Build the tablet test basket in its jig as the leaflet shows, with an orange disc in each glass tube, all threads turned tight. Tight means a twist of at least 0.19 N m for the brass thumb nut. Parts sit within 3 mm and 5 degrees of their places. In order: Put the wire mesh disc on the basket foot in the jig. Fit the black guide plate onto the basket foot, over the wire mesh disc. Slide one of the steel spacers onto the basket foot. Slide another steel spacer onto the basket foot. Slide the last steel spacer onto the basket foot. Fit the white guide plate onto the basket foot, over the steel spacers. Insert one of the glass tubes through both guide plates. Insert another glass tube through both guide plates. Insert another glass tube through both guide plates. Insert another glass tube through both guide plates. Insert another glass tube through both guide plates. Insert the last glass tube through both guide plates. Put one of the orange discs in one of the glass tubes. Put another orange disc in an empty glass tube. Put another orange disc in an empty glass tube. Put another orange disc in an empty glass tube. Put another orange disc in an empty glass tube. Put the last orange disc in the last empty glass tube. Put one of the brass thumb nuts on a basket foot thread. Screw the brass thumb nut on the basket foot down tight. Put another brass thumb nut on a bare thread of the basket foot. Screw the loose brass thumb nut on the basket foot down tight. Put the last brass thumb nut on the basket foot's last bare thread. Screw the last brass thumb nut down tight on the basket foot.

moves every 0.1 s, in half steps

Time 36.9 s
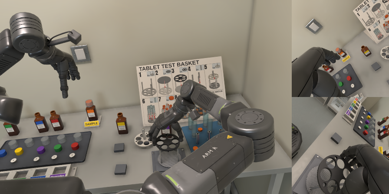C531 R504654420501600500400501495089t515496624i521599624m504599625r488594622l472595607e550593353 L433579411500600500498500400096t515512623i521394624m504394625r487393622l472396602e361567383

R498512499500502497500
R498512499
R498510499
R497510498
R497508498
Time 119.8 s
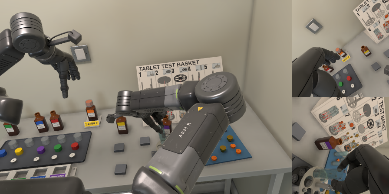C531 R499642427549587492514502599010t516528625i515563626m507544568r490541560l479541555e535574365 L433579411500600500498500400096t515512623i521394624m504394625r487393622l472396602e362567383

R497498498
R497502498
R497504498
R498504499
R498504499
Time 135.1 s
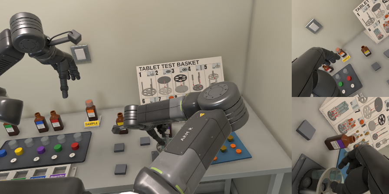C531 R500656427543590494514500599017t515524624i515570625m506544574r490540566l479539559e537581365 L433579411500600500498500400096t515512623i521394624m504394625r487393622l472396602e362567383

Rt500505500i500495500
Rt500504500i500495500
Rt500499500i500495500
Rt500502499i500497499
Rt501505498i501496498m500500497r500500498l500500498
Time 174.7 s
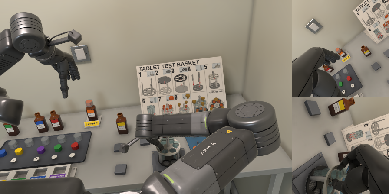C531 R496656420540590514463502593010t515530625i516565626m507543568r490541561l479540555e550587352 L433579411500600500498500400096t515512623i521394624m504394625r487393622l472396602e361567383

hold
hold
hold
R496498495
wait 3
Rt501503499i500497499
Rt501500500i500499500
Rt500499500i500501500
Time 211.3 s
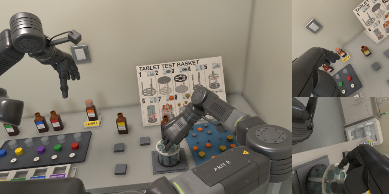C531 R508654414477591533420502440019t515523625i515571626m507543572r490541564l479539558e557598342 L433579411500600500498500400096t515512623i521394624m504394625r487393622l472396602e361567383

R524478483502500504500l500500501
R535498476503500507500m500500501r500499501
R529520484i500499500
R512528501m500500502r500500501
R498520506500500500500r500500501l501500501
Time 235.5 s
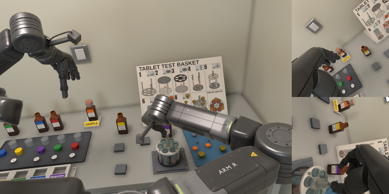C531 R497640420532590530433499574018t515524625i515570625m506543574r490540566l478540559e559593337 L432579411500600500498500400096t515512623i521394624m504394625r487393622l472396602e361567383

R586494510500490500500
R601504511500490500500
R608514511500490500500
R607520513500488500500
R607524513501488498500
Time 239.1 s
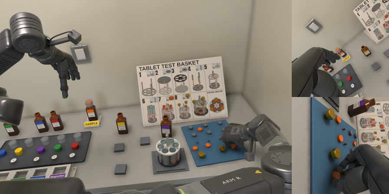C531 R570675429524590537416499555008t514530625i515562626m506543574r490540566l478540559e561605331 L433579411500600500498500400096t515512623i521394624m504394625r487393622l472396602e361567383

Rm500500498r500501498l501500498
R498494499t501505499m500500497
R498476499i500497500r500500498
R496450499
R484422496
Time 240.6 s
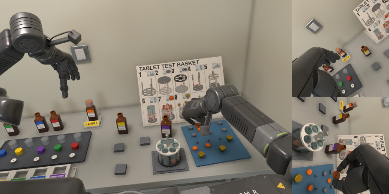C531 R529636420524590537416500555007t515531625i515562626m506543571r491540563l479540557e564596318 L433579411500600500498500400096t515512623i521394624m504394625r487393622l472396602e361567383

R388488474
R390504475e498492523
R391520473e495494531
R412540479e493498530
R431560483e493508527
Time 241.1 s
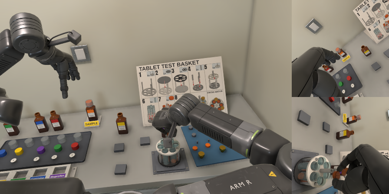C531 R504641414524590537416500555007t515531625i515562626m506543571r491540563l479540557e563595324 L432579411500600500498500400096t515512623i521394624m504394625r487393622l472396602e361567383

R459568488e496508519
R480564493
R494538498
hold
hold
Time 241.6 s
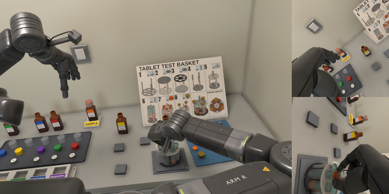C531 R500652413524590537416499555007t515531625i515562626m506543571r491540563l479540557e562597327 L433579411500600500498500400096t515512623i521394624m504394625r487393622l472396602e361567383

hold
R497504498
R497510498
R497514498
R498510499
Rt500503499i501495498m500500499r499500499l500500499
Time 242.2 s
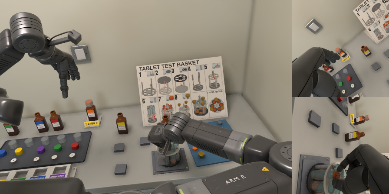C531 R500654413523590537416499555007t515531625i515562626m506543571r491540563l479540557e562597328 L433579411500600500498500400096t515512623i521394624m504394625r487393622l472396602e361567383

R497500498
hold
hold
hold
hold
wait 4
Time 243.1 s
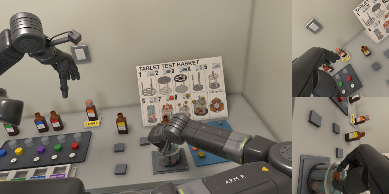C531 R500655413524590537416499555008t514529625i516561625m506544570r490540562l479540556e562597328 L433579411500600500498500400096t515512623i521394624m504394625r487393622l472396602e361567383

hold
Rt500505499i500497500
Rt500502500i500499500
Rt500499500i500500499
Ri500500499
Rt500498500i500502500
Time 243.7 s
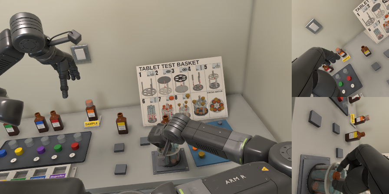C531 R500655413524590537416499555010t514528625i516562625m506543570r490540562l479540556e562597328 L433579411500600500498500400096t515512623i521394624m504394625r487393622l472396602e361567383

Rt500498500
Rt500496500i500504500
Rt501497500i500504500m500500502r500500502l500500501
Rt501499499l500500502
Ri499502500m500500502
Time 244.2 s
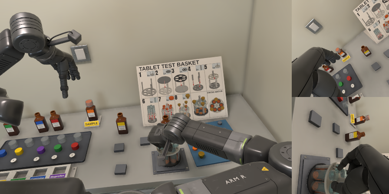C531 R500655413524590537416499555015t515525625i516566625m506543572r490540564l478540557e562597328 L433579411500600500498500400096t515512623i521394624m504394625r487393622l472396602e361567383

Rm500500502r500500502
R498492499l501500501
R498482499i500501500
R498480499
Rm500500501
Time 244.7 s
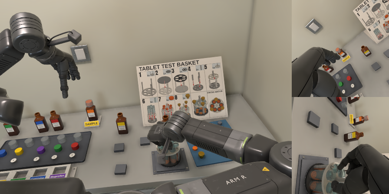C531 R500652413524590537416499555015t515525624i515568625m506543573r490540566l479539559e562597327 L433579411500600500498500400096t515512623i521394624m504394625r487393622l472396602e361567383

hold
hold
R498470499t500498500i499502500l500500501
R500444503499502502500
R511432515496506502500i500502500
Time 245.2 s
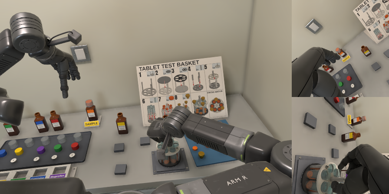C531 R500647413523590537417499555017t515524624i515569625m506543574r490540566l479539560e562596327 L433579411500600500498500400096t515512623i521394624m504394625r487393622l472396602e361567383

R527438531492514504500
R544452552490522507500
R557472565487526511500
R562492574486530512500
R566506577485532514500
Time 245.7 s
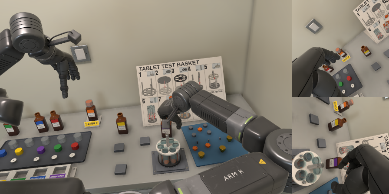C531 R512638426522595524428499570018t515524624i515570625m506543574r490540566l479539560e560593334 L433579411500600500498500400096t515512623i521394624m504394625r487393622l472396602e361567383

R567518575487532515500e482496546
R567526575489530515500e479498546
R565532574491530516500
R565540571491530516500
R564548568491530516500
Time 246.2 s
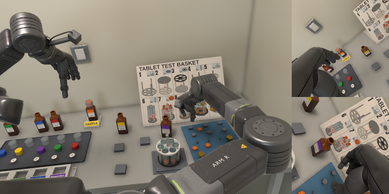C531 R529645445512599508450499587018t515524624i515570625m506543574r490540566l479539560e554594346 L433579411500600500498500400096t515512623i521394624m504394625r487393622l472396602e361567383

R561556566492528514500
R557566561495526514500
R549572552496524512500
R533566536499516509500
R518558520500510503500
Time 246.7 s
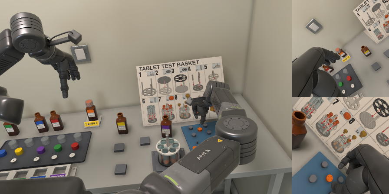C531 R542662460500600500469499595018t515524624i515570625m506543574r490540566l479539560e543603361 L433579411500600500498500400096t515512623i521394624m504394625r487393622l472396602e361567383

R508534506
R501510498
hold
R497498498500500500500
hold
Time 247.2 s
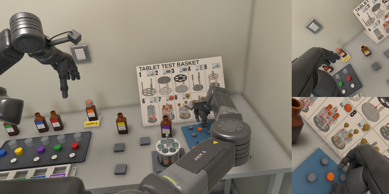C531 R543667461500600501471499596018t515524624i515570625m506543574r490540566l479539560e542606362 L433579411500600500498500400096t515512623i521394624m504394625r487393622l472396602e361567383

hold
hold
R497512498
R494528498
R494538498
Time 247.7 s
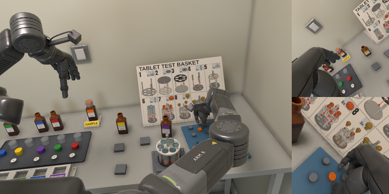C531 R543670461500600501471499596018t515524624i515570625m506543574r490540566l479539560e541608363 L433579411500600500498500400096t515512623i521394624m504394625r487393622l472396602e361567383

R496532499
R497520498
R498504499
hold
hold
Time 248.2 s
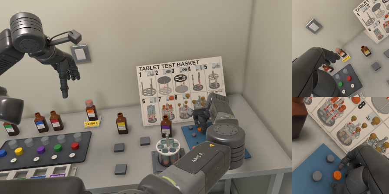C531 R543675461500600501471499596018t515524624i515570625m506543574r490540566l479539560e539611364 L433579411500600500498500400096t515512623i521394624m504394625r487393622l472396602e361567383

hold
Rt501504500i500496500
hold
Rt500504500
Rt500503500i500496500
Rt500503500i500496500
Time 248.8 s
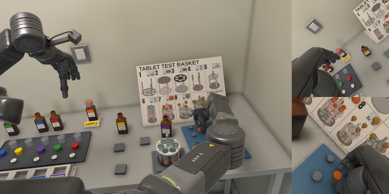C531 R543675461500600501471499596011t515528624i516565625m506543574r490540566l479539560e539611364 L433579411500600500498500400096t515512623i521394624m504394625r487393622l472396602e361567383

Rt500503500i500496500
Rt500503500i500496500
Rt500503500i500495500
Rt500501500i500497499m500500499l500500499
Rm500500498r500500498l500500498
Rm500500497
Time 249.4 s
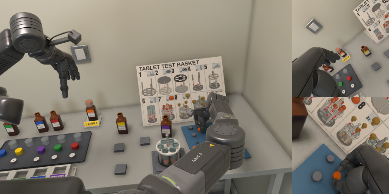C531 R543675461500600501471499596008t515529624i515562625m506543574r490540565l478540559e539611364 L433579411500600500498500400096t515512623i521394624m504394625r487393622l472396602e361567383

Rt500502499i500499499r500501498l501500498
R498486496i500499500m500500498r500501498e503488500
R498464496
R491434491
R482412480
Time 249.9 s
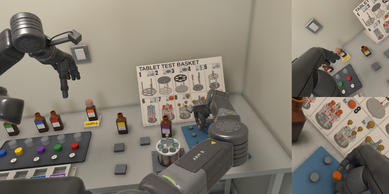C531 R542669461500600501471499596009t515530624i515563625m506544571r490541563l479540557e542606362 L433579411500600500498500400096t515512623i521394624m504394625r487393622l472396602e361567383

R471406465
R458412445
R445428429e547454438
R438446418
R431462414
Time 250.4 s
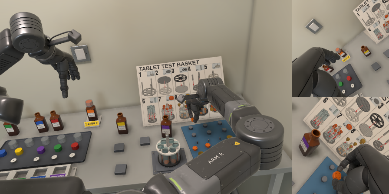C531 R532649447500600501471499596009t515530624i515562625m506544571r490541563l479540557e554595347 L433579411500600500498500400096t515512623i521394624m504394625r487393622l472396602e361567383

R428478409
R428490409
R431502411
R438514421
R452526441
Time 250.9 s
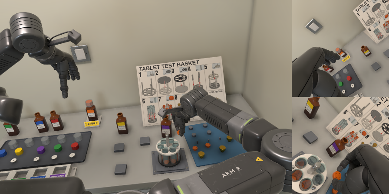C531 R515648425500600502471499596009t515530624i515562625m506544571r490541563l479540557e560594333 L433579411500600500498500400096t515512623i521394624m504394625r487393622l472396602e361567383

R468524465
R486512485
hold
R498498499
hold
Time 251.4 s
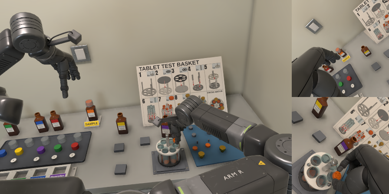C531 R511651421500600501471499596009t515530624i515562625m506544571r490541563l479540557e561595331 L433579411500600500498500400096t515512623i521394624m504394625r487393622l472396602e361567383

R497498498
R496504499
R494512501
R496514499
R498510499
R498504499
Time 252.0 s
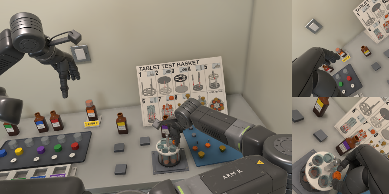C531 R511654421500600501471499596008t515530624i515562625m506544571r490541563l479540557e561596332 L433579411500600500498500400096t515512623i521394624m504394625r487393622l472396602e361567383

hold
hold
hold
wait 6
Rt500503500
Rt500501500
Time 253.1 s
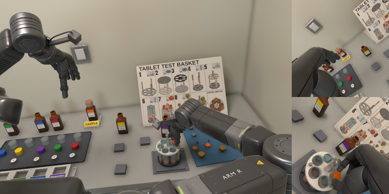C531 R511654421500600501471499596008t515529624i515562625m506544571r490541563l479540557e561596332 L433579411500600500498500400096t515512623i521394624m504394625r487393622l472396602e361567383

Rt500499500i500501500
hold
Rt500498500i500502500
Rt500498500i499503500
Rt500498500i499504500
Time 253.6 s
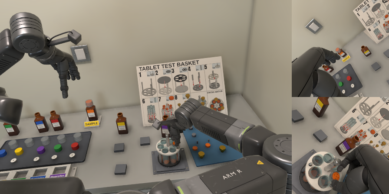C531 R511654421500600501471499596011t515527624i516563625m506544571r490541563l479540557e561596332 L433579411500600500498500400096t515512623i521394624m504394625r487393622l472396602e361567383

Rt500499500
Ri500503501
R498494496i500503501
R498484496
R498482499i500502500
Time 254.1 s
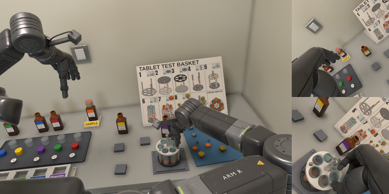C531 R511653421500600501471499596014t515527624i515567626m506544571r490541563l479540557e561596332 L433579411500600500498500400096t515512623i521394624m504394625r487393622l472396602e361567383

R497486500m500500502r500500501l500500501
Rr500500502l500500502e501494498
Rm500500502
Rm500500502r500500502
R500496497t500497500i500502500
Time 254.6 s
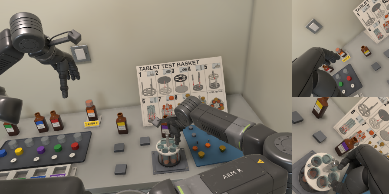C531 R511652421500600501471499596014t515526624i515568626m506543573r490541565l479540559e561595332 L433579411500600500498500400096t515512623i521394624m504394625r487393622l472396602e361567383

R503484500500498500500r500499501
R512474504500496500500l500500501
R532478511500490500500
R553492519500486500500
R573506525500480500500
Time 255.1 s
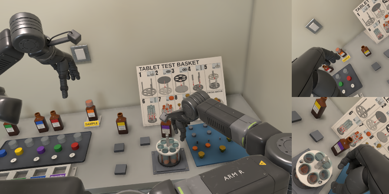C531 R517649423500600501465499594018t515524624i515570626m506543574r490540566l478539560e561595331 L432579411500600500498500400096t515512623i521394624m504394625r487393622l472396602e361567383

R584518531500476500500
R588528531501474498500
R584536531501474498500
R581546528501476498500e487514535
R569552525501480498500
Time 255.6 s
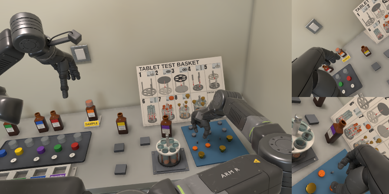C531 R539657431499600500446500584018t515523624i515570626m506543574r490540566l478540560e559598336 L433579411500600500498500400096t515512623i521394624m504394625r487393622l472396602e361567383

R547550517501486498500
R527546507501492498500
R510526503501496498500
R503508500
hold
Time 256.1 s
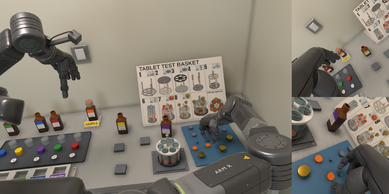C531 R547667434500600500440500580018t515523624i515570626m506543574r490540566l478540560e557602341 L433579411500600500498500400096t515512623i521394624m504394625r487393622l472396602e361567383

hold
hold
R497500498
R496514499
R493528500
R493534500
